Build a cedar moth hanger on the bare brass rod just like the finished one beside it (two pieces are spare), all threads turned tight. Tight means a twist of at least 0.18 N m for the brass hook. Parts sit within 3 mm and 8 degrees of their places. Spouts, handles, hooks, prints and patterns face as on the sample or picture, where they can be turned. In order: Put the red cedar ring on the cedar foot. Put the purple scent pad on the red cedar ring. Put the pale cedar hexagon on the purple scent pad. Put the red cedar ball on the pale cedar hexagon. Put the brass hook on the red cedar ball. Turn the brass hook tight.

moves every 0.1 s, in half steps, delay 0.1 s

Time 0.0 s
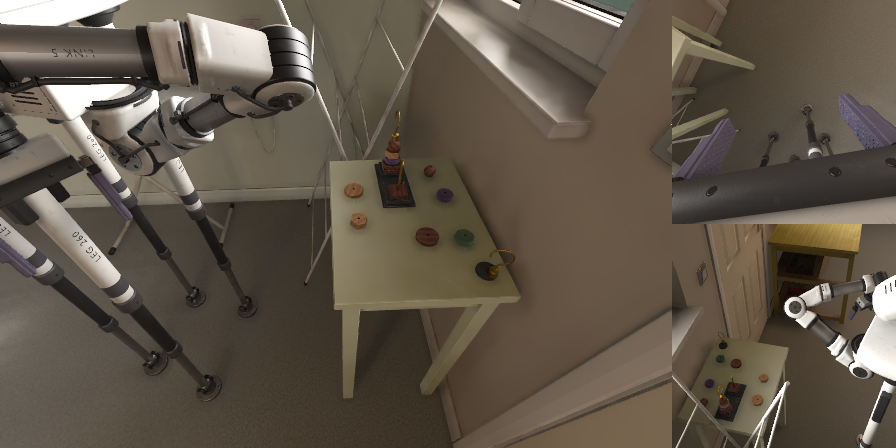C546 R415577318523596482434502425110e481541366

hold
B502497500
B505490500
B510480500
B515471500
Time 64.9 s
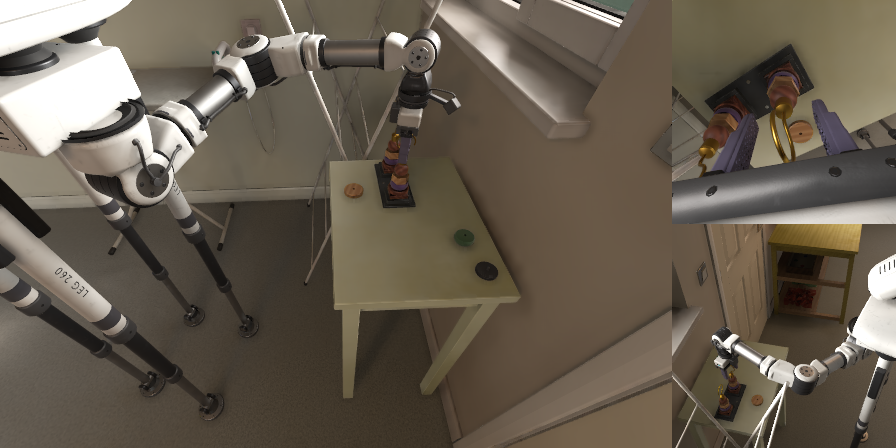C546 R543609414501600499471500404058e455561437

R500500500500386500500
R500500500500386500500
R500498500500386500500
R500500500501386502500
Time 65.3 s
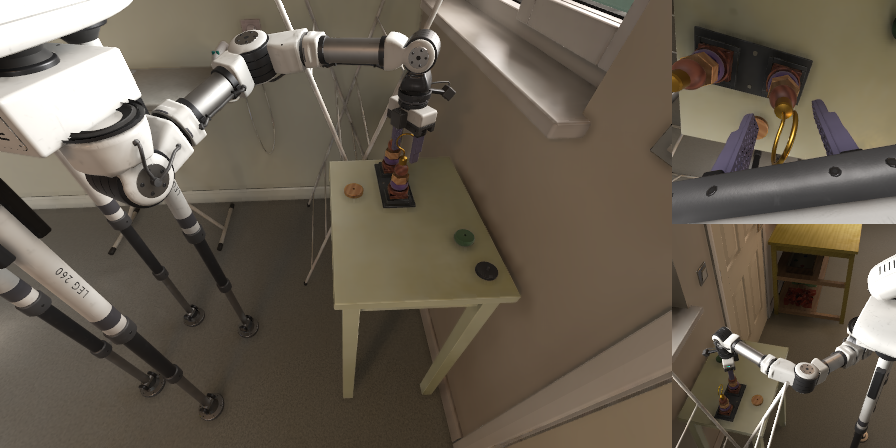C546 R543609414501600499559499419058e455558437

R501500502501384502500
R500500500500384500500
R500500500500386500500
R500500500500386500500
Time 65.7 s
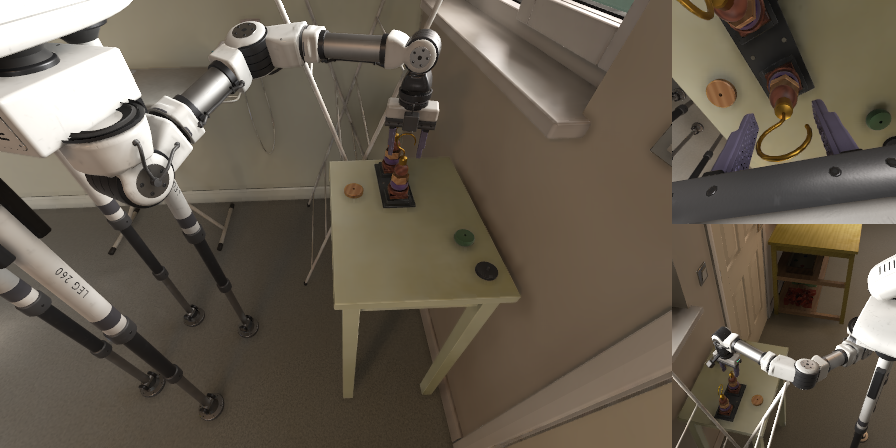C546 R543609414500600500598500478058e455554436

R500500500500386500500
R500498500502386499500e498482494
R500500500500398500500
R500500500500420500500
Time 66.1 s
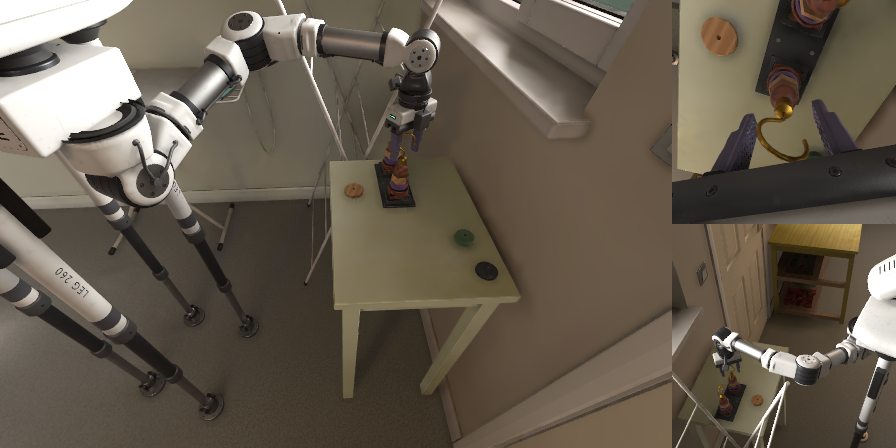C546 R543609414500600500577500564058e454550434

R500500500500448500500
R500500500500476500500
R500500500
hold
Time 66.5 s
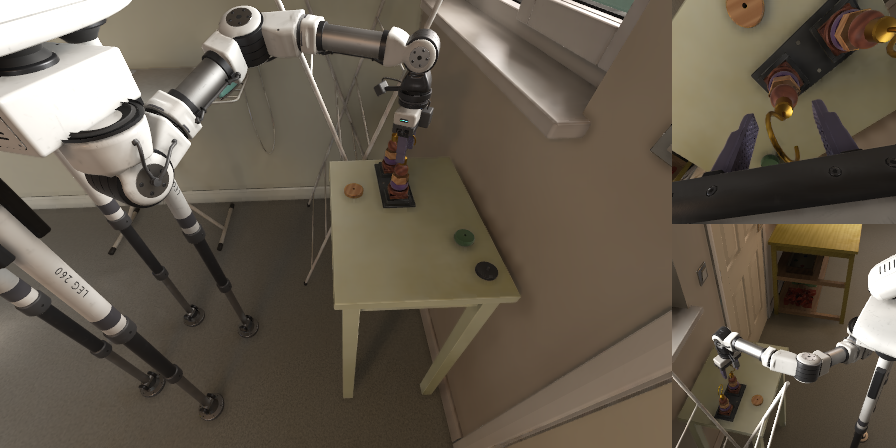C546 R543609414500600500545500589058e454548433

hold
R500500500500500500460
R500500500500500500460
R500500500500500500460
hold
R500500500500500500460
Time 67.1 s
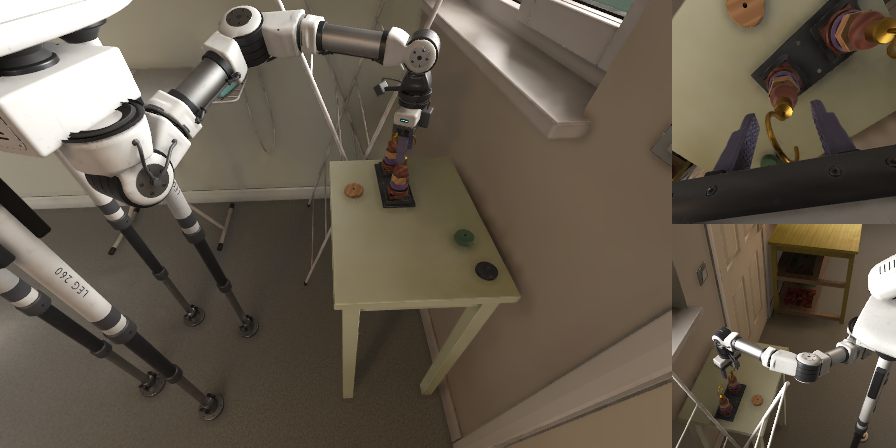C546 R543609414500600500544500590049e454548433

R500500500500500500466
hold
hold
hold
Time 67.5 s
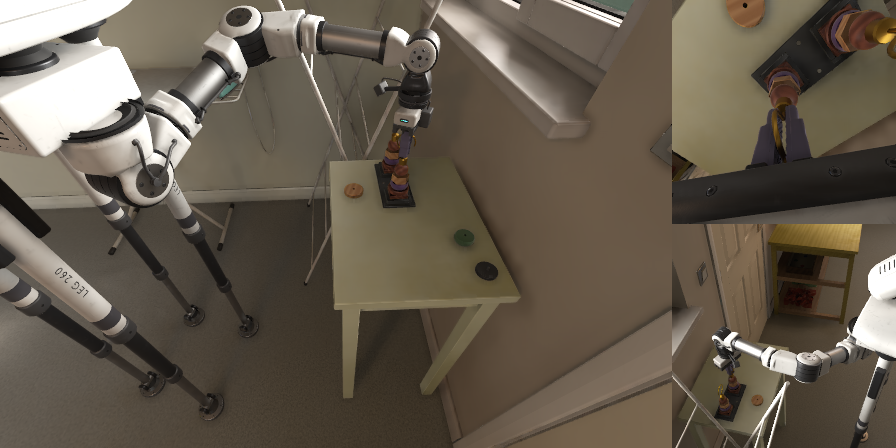C546 R543609414500600500544500590006e454548433

hold
R500500500500526500500
R499500498500568500500
R499500498500602500500
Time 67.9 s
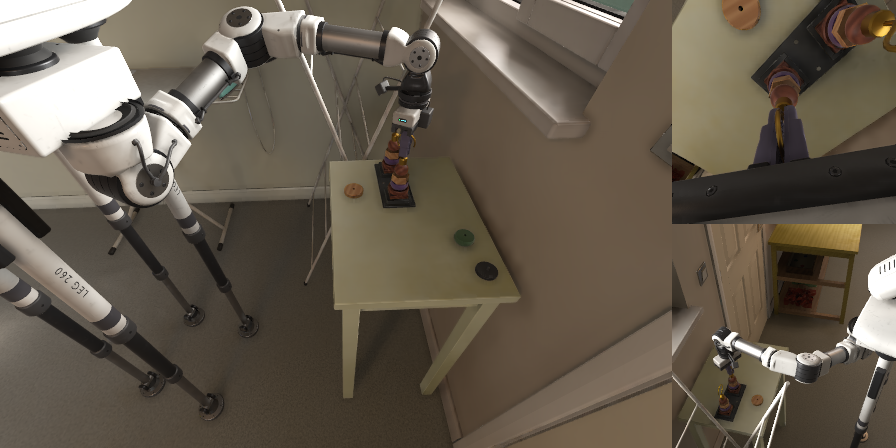C546 R543609414500600500550500587004e454548434

R500500500500612500500
R500500500498614501500
R500500500498614501500
R499500498500614500500
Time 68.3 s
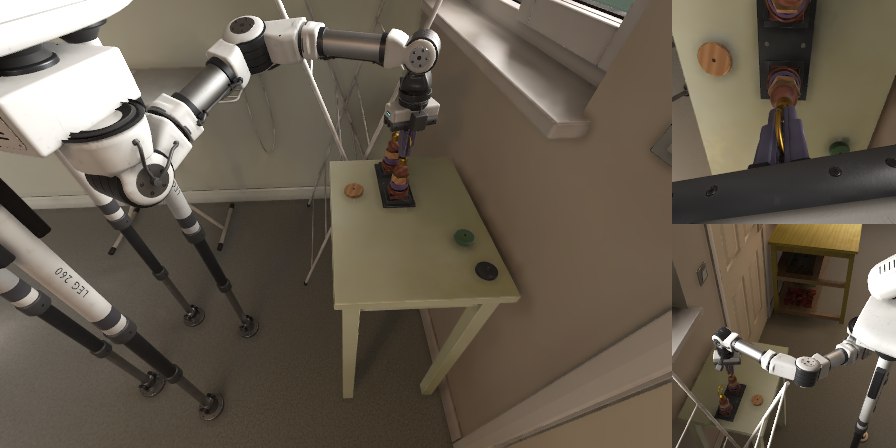C546 R543609414500600500598500519004e454552435

R499500498500614500500
R500500500500616500500
R500500500498616501500
R500502500498614501500
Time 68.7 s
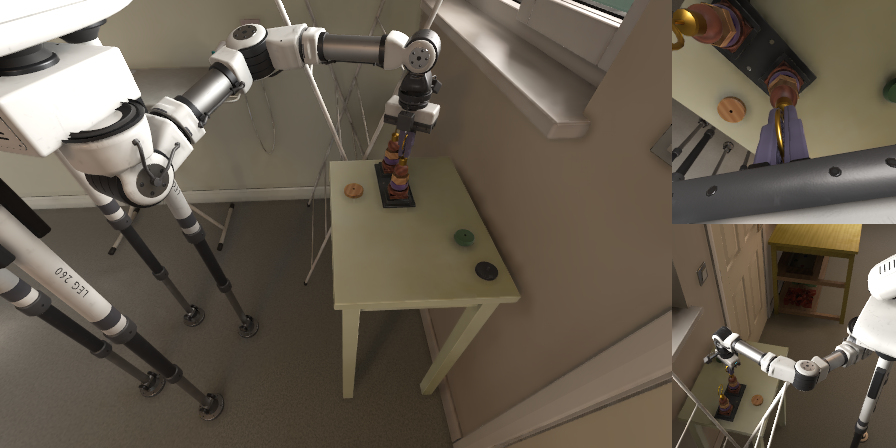C546 R543609414500600500586500449004e455556436

R500500500500614500500
R499500498500614500500
R500502500500614500500
R500502500498616501500
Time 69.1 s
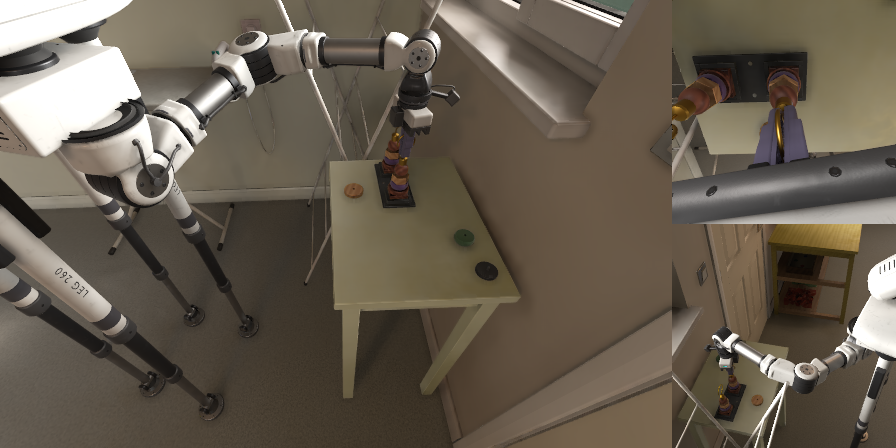C546 R543609414501600500512500401004e455559437

R500502500498616501500
R499502498500614500500
R499502498500614500500
R500502500498614501500
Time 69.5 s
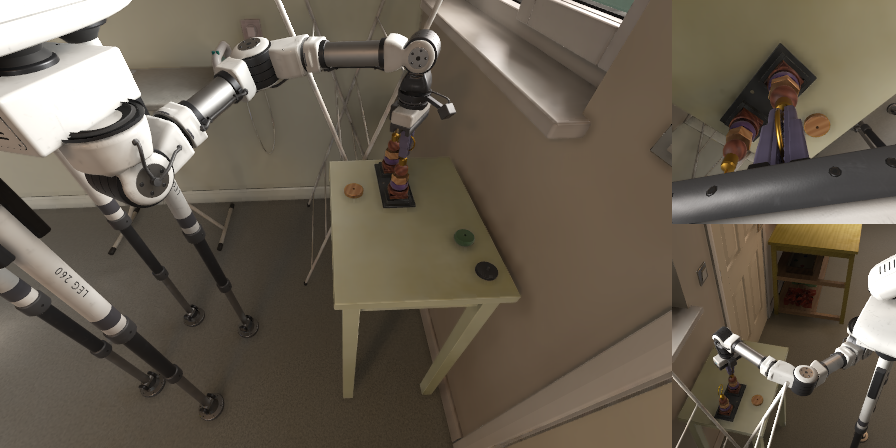C546 R543609414501600500436501423004e456562438

R500502500498614501500
R499502498498614501500
R499502498500616500500
R499502498498616501500
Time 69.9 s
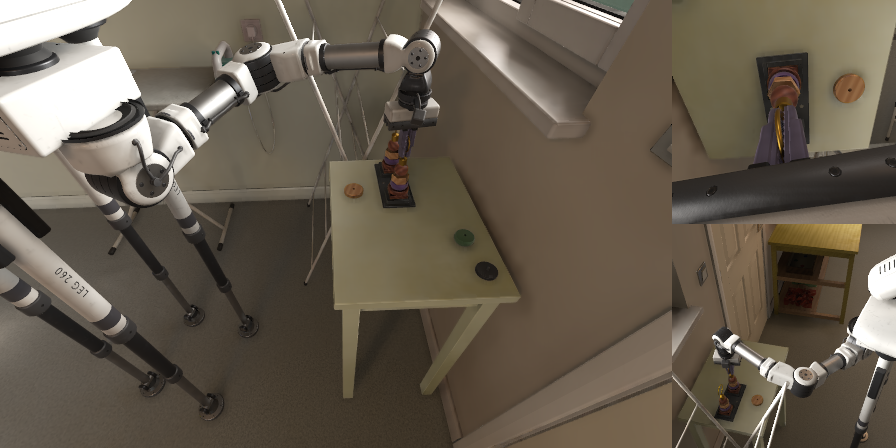C546 R543609414501600500401501484004e456565438

R500502500498614501500
R500502500498614501500
R499502498498614501500
R499502498498616501500
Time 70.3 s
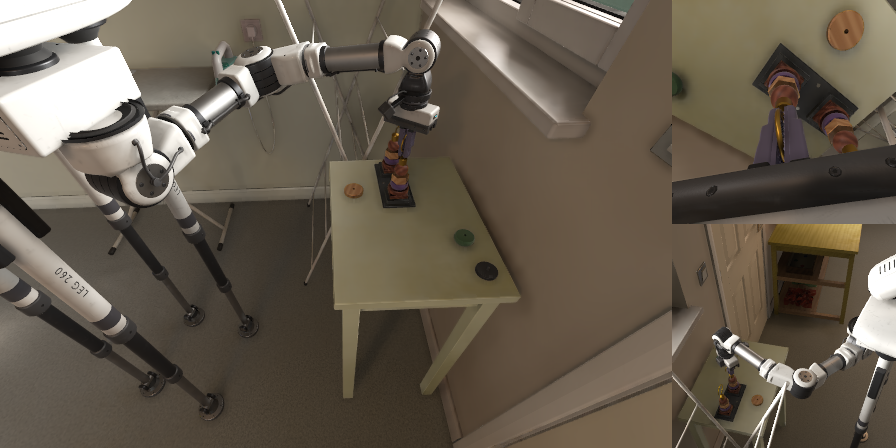C546 R543609414501600500428501569004e456567438

R499502498498616501500
R499502498498602501500
R499502498499580503500
R499502498499552503500
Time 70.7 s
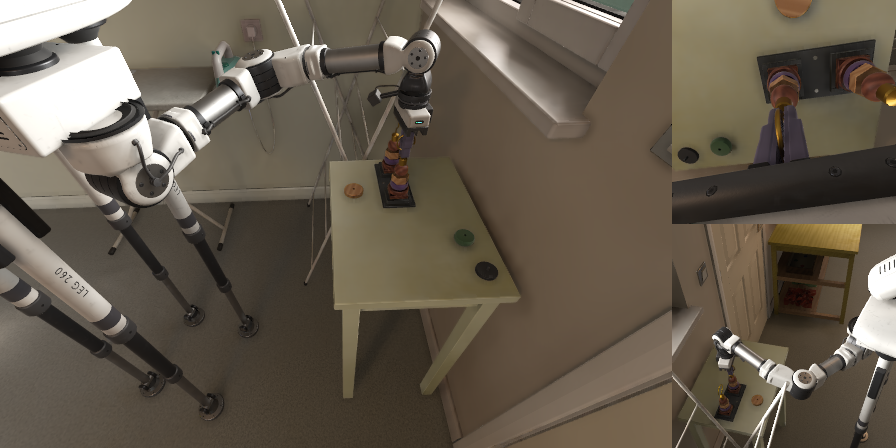C546 R543609414501600500495500600004e457568438

R500502500498524501500
hold
hold
hold
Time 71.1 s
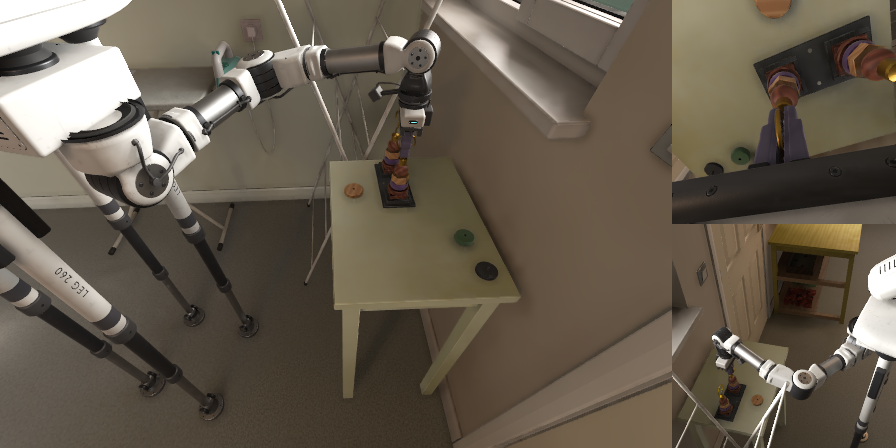C546 R543609414500600500512500599004e457569438

R499502498500500500540
R499502498500500500540
R500502500498500501540
R500502500499500503540
R500502500499500503540
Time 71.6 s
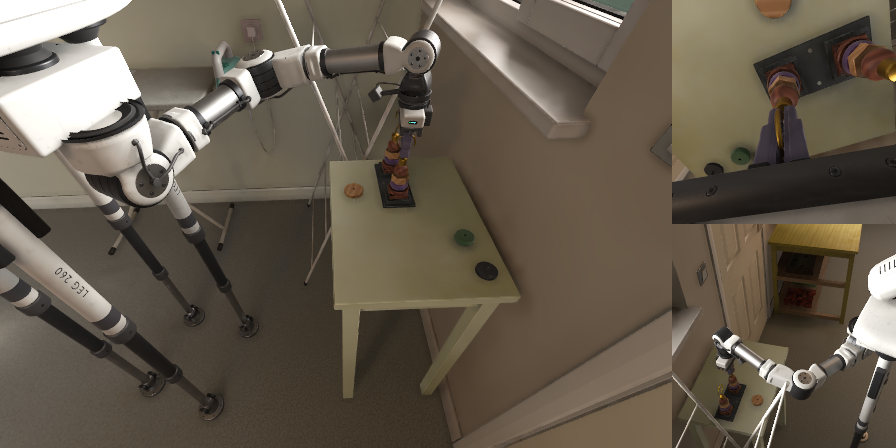C546 R543609414501600500512500599004e457569438

R500500500500500500540
R500498500499500498529
hold
hold
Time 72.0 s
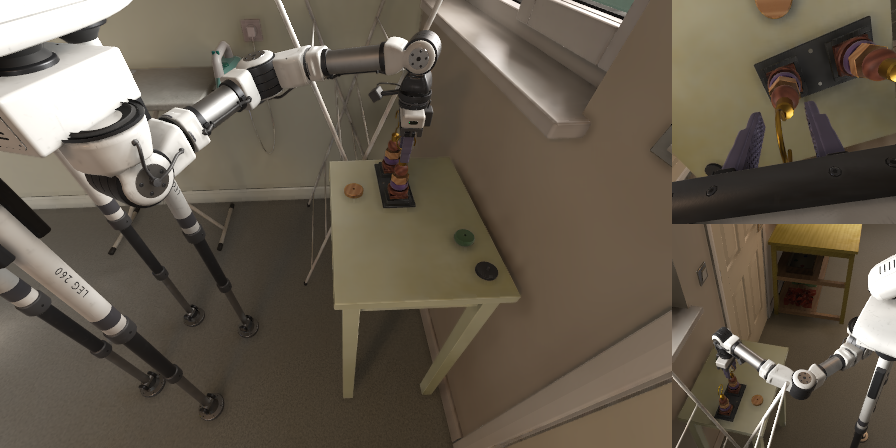C546 R543609414500600500512500599044e457569438

hold
hold
hold
R500500500500474500500
R500500500500432500500
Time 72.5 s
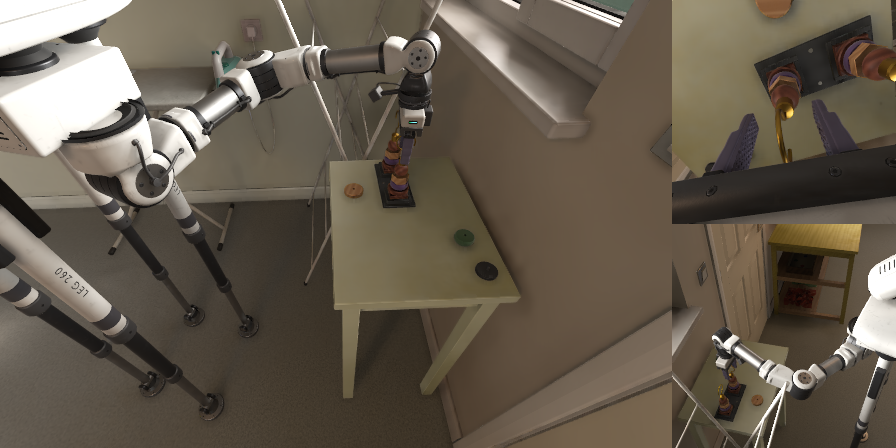C546 R543609414500600499512501599058e457569438

R501500502500400500500e500500500
R500500500501388502500
R500500500501384502500
R500498500500384500500
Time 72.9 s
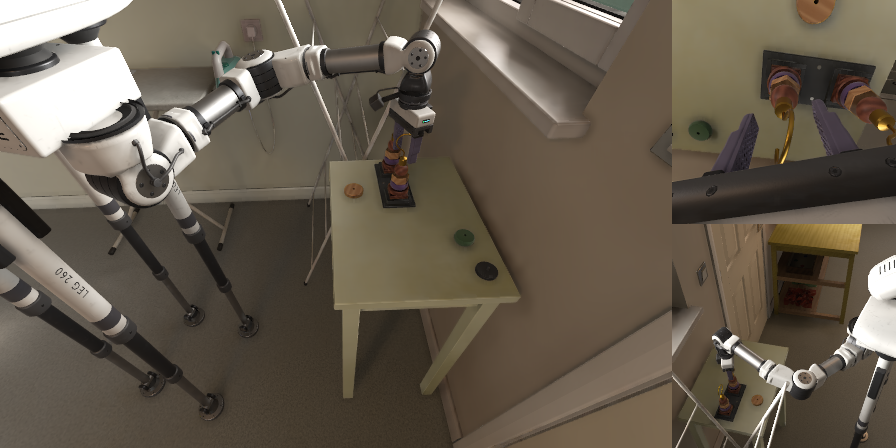C546 R543609414500600499453501588058e457568438

R501498502500386500500
R500500500500386500500
R500500500500386500500
R500500500500386500500
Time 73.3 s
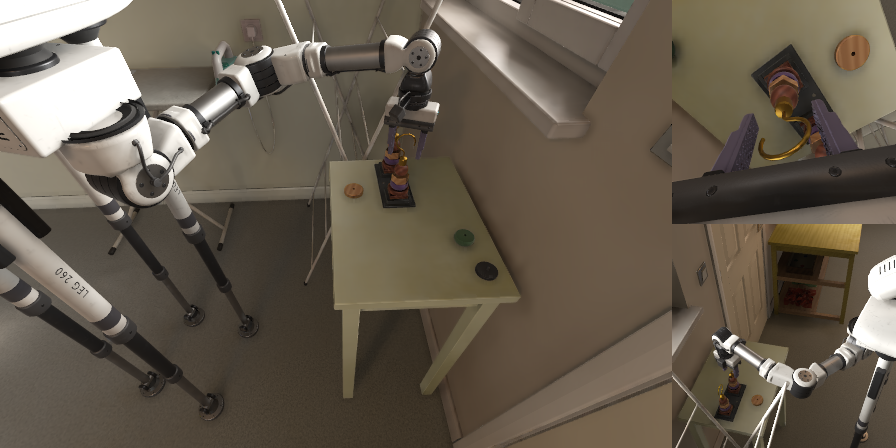C546 R543609414500600499403500525058e457566438

R500500500500386500500
R500500500500386500500
R500500500500386500500e498494501
R500500500500384500500
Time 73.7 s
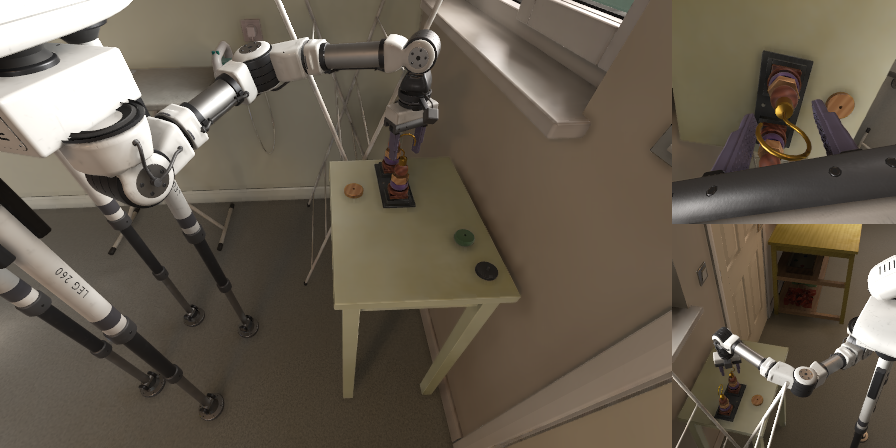C546 R543609414501600499415500447058e456564438

R500500500500384500500
R500500500500386500500
R500500500500386500500
R500500500500386500500
